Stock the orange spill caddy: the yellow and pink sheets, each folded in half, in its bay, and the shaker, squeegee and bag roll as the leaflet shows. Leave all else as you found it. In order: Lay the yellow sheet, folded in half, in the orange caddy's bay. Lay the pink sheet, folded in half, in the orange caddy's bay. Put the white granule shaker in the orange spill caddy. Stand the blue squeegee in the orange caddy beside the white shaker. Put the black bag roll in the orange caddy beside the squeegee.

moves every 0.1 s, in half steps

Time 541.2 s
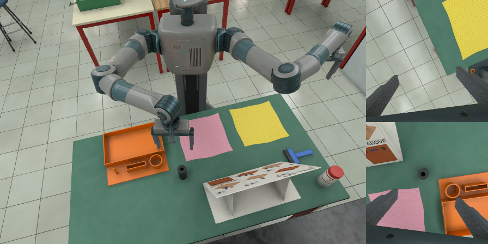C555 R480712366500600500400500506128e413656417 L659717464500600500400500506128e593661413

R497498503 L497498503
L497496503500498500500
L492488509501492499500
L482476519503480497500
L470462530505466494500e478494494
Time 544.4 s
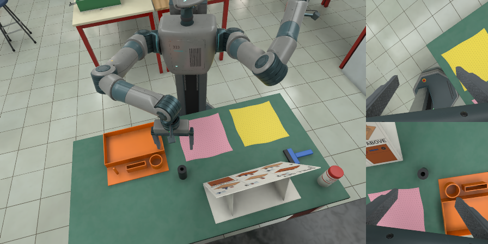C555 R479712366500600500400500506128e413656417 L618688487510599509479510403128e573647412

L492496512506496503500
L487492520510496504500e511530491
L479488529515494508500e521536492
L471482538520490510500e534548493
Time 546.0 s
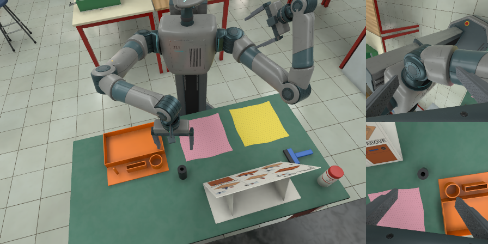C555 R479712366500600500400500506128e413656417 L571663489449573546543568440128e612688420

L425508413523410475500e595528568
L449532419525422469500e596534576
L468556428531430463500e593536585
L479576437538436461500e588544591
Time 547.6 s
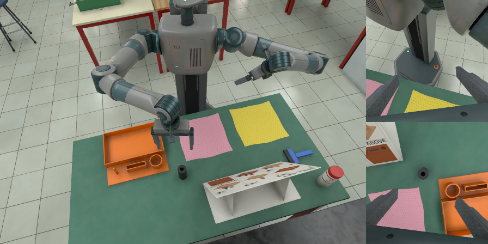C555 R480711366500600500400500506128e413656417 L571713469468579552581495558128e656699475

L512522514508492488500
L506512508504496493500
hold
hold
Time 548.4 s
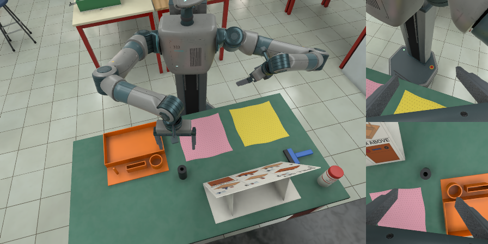C555 R484712366500600501400500503128e415656417 L575717474470579554577487562128e658698481

B468509546
B461510557
B458510562
B461510559
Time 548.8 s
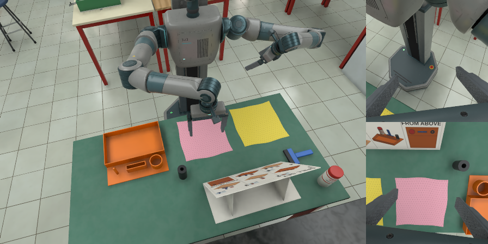C555 R518711385500600500401500486128e438656421 L589717507461579547566488575128e669697524

B468508550
B478505535
B490502516
hold
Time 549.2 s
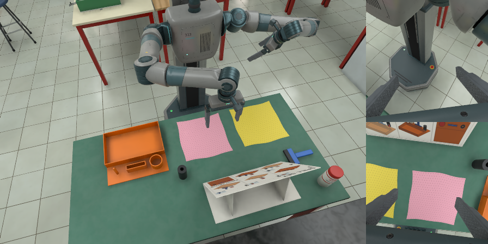C555 R532711395500600500402500478128e454656425 L593717522457579543559489580128e672698550

hold
hold
hold
hold
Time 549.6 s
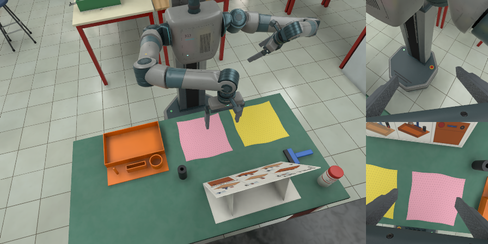C555 R532712394500600500402500478128e454656425 L593717521457579544559488580128e672698551

hold
hold
hold
hold
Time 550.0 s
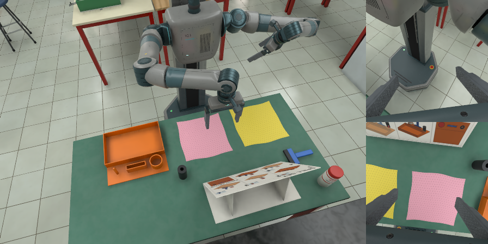C555 R532712394500600500402500478128e454656425 L593717521457579544559488580128e672698551

hold
R505506510500508500460 L504504490496512502460
R512514519500518500460 L509512476492524503460
R518524525500526500465 L514520464487534505460e489528438
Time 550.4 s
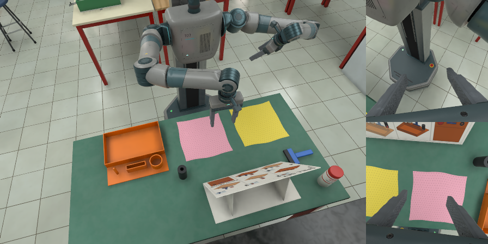C555 R534713396500600500401500484087e454656425 L594718519460580545566491575083e671700547

R522526526500528500500 L516522458486540506484e492514444
R523526529499530499500 L518522457485542505500e493502448
R526526531499532499500 L519522455485542505500e490500445
R523526532500532500500 L518524454485542505500e494490454
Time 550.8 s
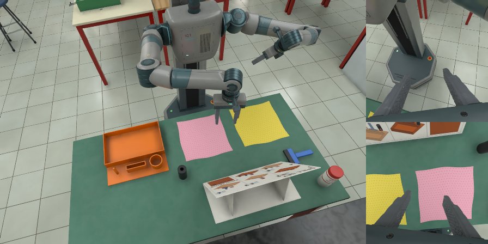C555 R538718401500600500400500503072e456658425 L598722510469582547583500556072e670702538

R524528530501532499500 L519524452485542505500e497478462
R523528529501532499500 L520524451483544504500e495470461
R523530529500532500500 L520522451482542505500e494472465
R524528527500532500500 L518522451482542505500e496474469
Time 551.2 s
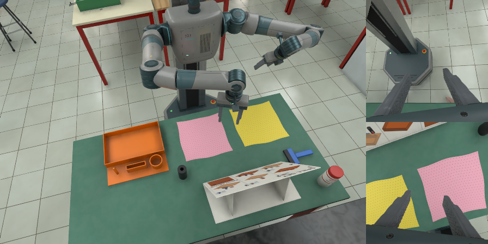C555 R543724405500600500403500523072e459659425 L602727501478586546595507531072e669698531

R525528529500532500500 L518522451483542506500e493478466
R525528529499532499500 L519524450485544505500e494482468
R524528527499532499500 L517524448485542505500e493486469
R524528527500532500500 L517522448485542505500e493486472
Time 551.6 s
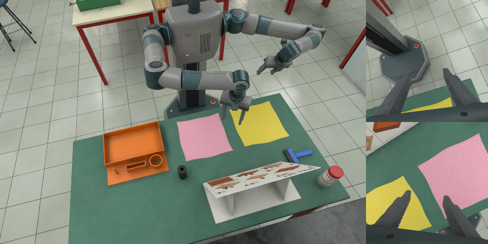C555 R548729410500600499409500542072e463661425 L605731492487589543599513505072e668694525

R523528529501532499500 L517524448482542505500e492482473
R523530529501532499500 L519524447482542505500e495476479
R523530529500534500500 L517522448482542505500e496470483
R524528527500532500500 L516520447483544506500
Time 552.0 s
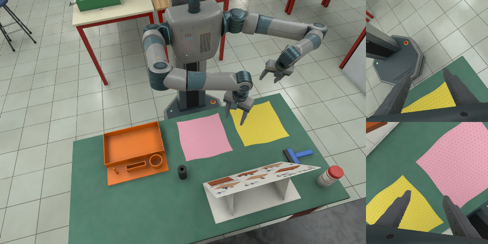C555 R552735415499600500420500560072e467662425 L609736482494593537596516477072e667690522

R525528529499532499500e519508503 L516522447485544505500e495468482
R524528527499532499500e526514504 L516524447485542505500e495462485
R524528527499532499500e529518504 L517522445483542504500e497458489
R524526527500532500500e529520504 L517522448483542506500e495480490
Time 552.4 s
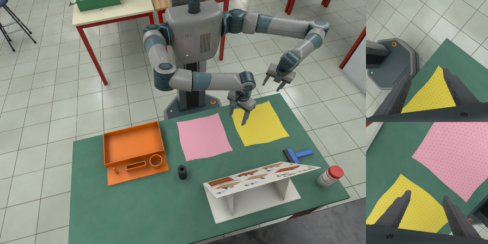C555 R557740419500600500433500574072e472664426 L612740473499596529586515451072e666684519

R524526527501532499500e527518503 L517520445483544506500
R524528527501532499500 L516522447483544506500
R524530527500532500500 L514522446482542505500
R523530529500534500500 L514522446483542504500
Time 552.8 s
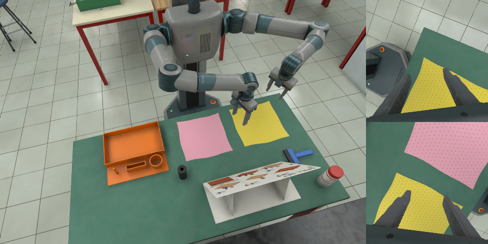C555 R562746424500600500450500586072e476667426 L616745463502598520569513429072e666684517

R523528529500532500500 L514522446485542505500
R524526527499532499500 L516522447485542505500
R522526526499530499500 L514522446483542506500
R521524525499528499500 L513522447483542506500
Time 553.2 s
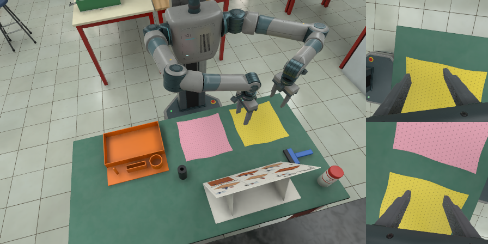C555 R566751428500600500468500595072e482669428 L619749453502599510548508412072e665686516

R518522522501526499500 L513522447483542506500
R511514515 L512518451485540505500
R503506508500508500500 L511516456486536503500
L504510471490524502500
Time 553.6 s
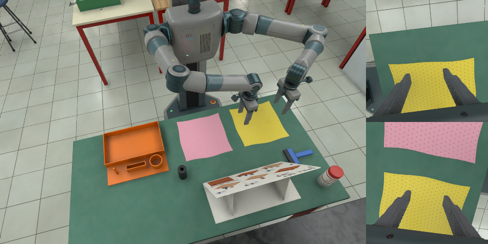C555 R568753431500600500477500597072e484670428 L621753444500600501525501403072e665689516

hold
L499498499
hold
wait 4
R496496502
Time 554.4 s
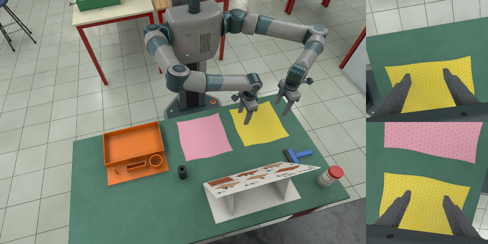C555 R568753431500600500477500597072e484670428 L621753443500600500523500403072e665689516

hold
hold
R497498503
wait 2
R494516500 L497516500
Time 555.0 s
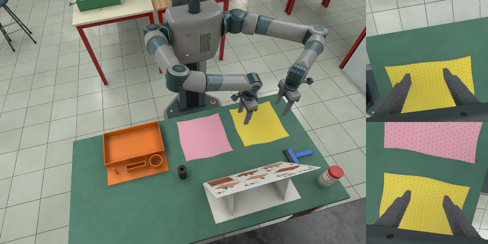C555 R568753431500600500477500597072e484670428 L621753443500600500523500403072e665689516

R489536501500502500500 L494536497
R483564498501504499500 L491564495500502500500e495520490
R481580497501506499500 L491578492500504500500
R483582498 L493578493
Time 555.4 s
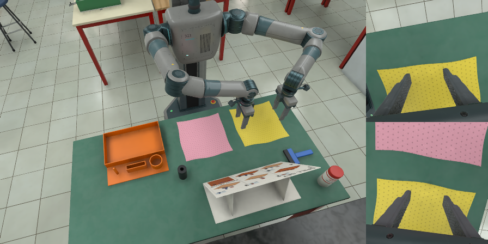C555 R565765430500600500479500598072e483676427 L620765442500600500521500402072e664692515

R490566499 L494566495500504500500
R496548502 L496546499
R497530503 L496532502
R497516503 L496516502
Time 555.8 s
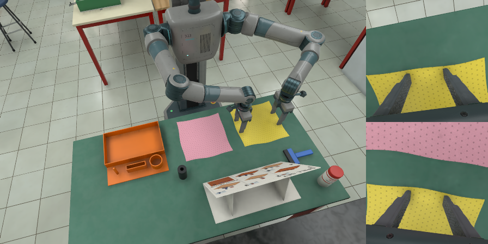C555 R565773430500600501480500598072e483682427 L620773441500600500520500402072e664696514

hold
hold
R499506501500500500495 L499506501500500500495
hold
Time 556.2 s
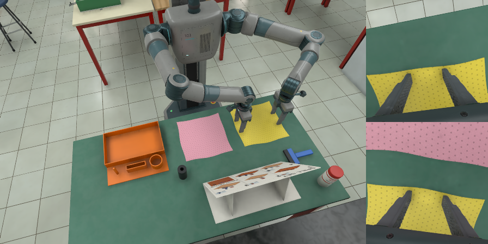C555 R565773430500600500480500598068e483682427 L620773441500600500520500402068e663697514

R499506501500500500495 L499506501500500500495
hold
R497506500500500500495 L499506501500500500495
hold
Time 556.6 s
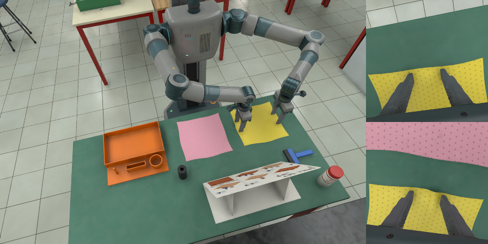C555 R565773430500600500480500598060e483683427 L620773441500600500520500402060e663697514

R496506502500500500495 L499506501500500500495
hold
R497506500500500500495 L499506501500500500495
hold
